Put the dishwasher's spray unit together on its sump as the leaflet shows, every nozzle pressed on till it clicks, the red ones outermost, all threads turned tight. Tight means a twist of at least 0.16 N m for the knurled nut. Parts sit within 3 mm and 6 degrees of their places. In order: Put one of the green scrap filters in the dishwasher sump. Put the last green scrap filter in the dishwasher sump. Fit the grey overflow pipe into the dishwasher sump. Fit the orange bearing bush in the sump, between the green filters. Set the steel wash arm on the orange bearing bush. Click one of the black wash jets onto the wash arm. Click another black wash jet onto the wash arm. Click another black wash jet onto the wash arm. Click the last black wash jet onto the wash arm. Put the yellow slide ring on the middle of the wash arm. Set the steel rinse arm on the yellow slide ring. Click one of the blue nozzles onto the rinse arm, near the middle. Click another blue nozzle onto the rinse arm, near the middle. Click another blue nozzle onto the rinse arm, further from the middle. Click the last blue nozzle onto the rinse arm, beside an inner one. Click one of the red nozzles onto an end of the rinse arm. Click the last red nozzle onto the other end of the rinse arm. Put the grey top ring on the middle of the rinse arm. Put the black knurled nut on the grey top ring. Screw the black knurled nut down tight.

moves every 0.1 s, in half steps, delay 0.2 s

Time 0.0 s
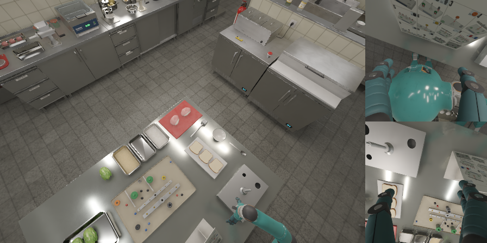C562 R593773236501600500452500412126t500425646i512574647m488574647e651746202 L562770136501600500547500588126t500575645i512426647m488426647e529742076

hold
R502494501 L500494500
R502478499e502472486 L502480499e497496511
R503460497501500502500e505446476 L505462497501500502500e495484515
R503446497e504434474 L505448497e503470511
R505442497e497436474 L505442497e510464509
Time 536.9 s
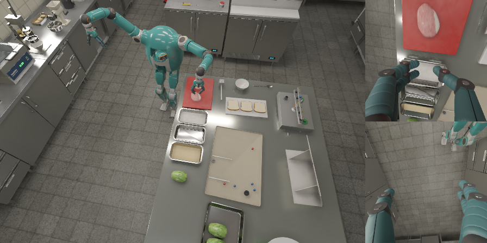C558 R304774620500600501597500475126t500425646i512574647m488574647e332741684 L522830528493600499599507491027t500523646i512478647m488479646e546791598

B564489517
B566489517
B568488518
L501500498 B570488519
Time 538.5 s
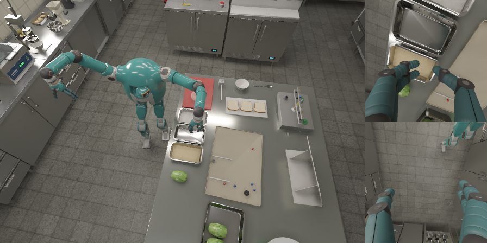C558 R282774470500600501600500498126t500425646i512574647m488574647e295741543 L516829431493600497599507514027t500523646i512478647m488479646e523791507

B575488520
B574488519
B573488519
B572488519
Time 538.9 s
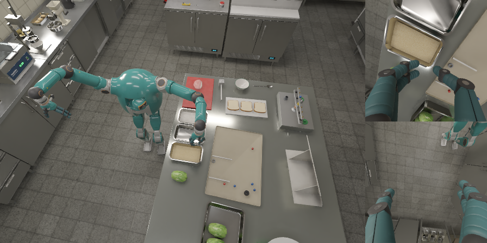C558 R282774430500600501600500504126t500425646i512574647m488574647e291741504 L518829405494600497598507520027t500523646i512478647m488479646e520791482

B571488519
B569488518
B568488518
B567489518
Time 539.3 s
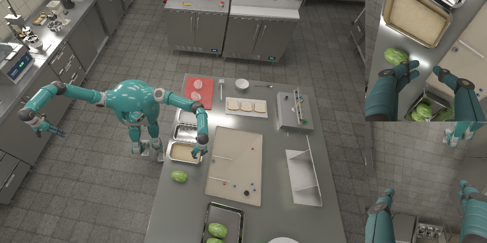C558 R285774392500600501600500509126t500425646i512574647m488574647e289741466 L521829381494600496596507526027t500523646i512478647m488479646e519791458

B565489517
B562489517
B560489516
B558490515
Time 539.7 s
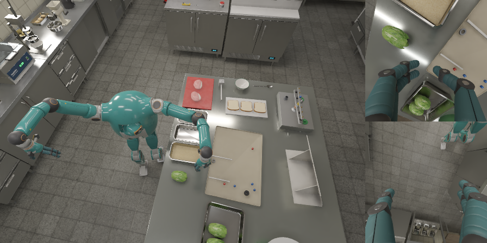C558 R289774358500600501599500515126t500425646i512574647m488574647e289741432 L525830359494600496595507531027t500523646i512478647m488479646e519791436

B556491515
B554491515
B552491514
B549491512
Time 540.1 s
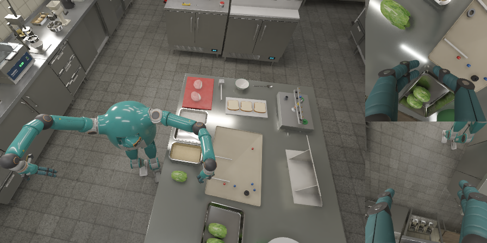C558 R294774328500600501598500519126t500425646i512574647m488574647e291741401 L530829341494600496593507535027t500523646i512478647m488479646e521791416

B546492512
B543492511
B540493511
B537494510
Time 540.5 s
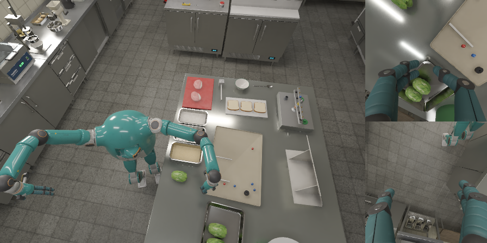C558 R298774306500600501597500522126t500425646i512574647m488574647e293741376 L534829326494600496592507538027t500523646i512478647m488479646e522791400

B534494509
B531494508
B528495507
B524496507
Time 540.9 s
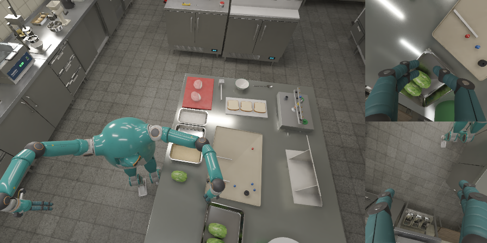C558 R303774285500600501597500526126t500425646i512574647m488574647e296741356 L538830313494600496591507541027t500523646i512478647m488479646e524791387

B521496506
B518497505
B514497503
B511498503
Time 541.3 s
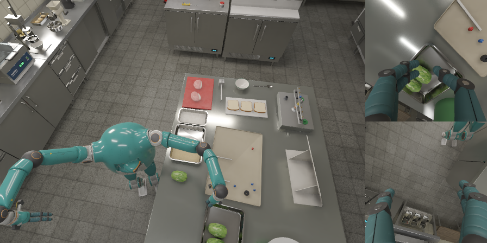C558 R307774273500600501596500528126t500425646i512574647m488574647e298741343 L541830306495600496590507543027t500523646i512478647m488479646e525791379

B507499502
B504499501
hold
hold
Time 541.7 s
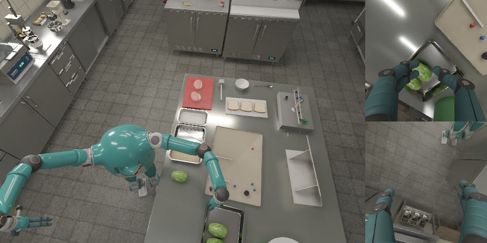C558 R308774268500600501596500528126t500425646i512574647m488574647e299741337 L542830303495600496590507544027t500523646i512478647m488479646e526791375

hold
hold
hold
hold
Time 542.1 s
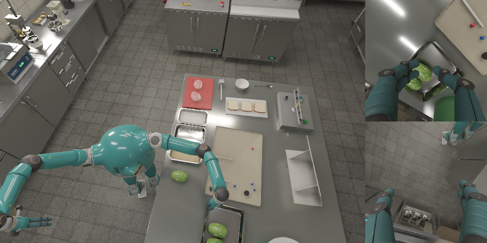C558 R308774268500600501596500528126t500425646i512574647m488574647e299741337 L542829303495600495590507544027t500523646i512478647m488479646e526791375

hold
L515492515
L532490530500498500500
L553506547500496500500
L565528558502494499500
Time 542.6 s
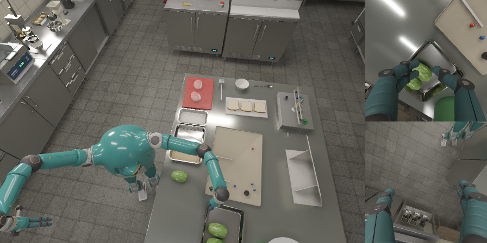C558 R308774268500600501596500528126t500425646i512574647m488574647e299741337 L543829304495600496590507544027t500523646i512478647m488479646e526790375

L570544562502494499500
L567550561500494500500
L566554560500494500500
L565558558500496500500
